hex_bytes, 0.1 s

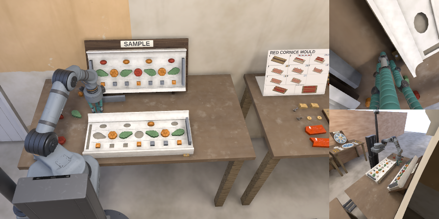R -387 1291 1063, 0 100 0, 21 0 -98, 27. Base. Camera 1314, 1 76 64, 100 -2 0

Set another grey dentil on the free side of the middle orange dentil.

8008007C7800800800D8B800800800
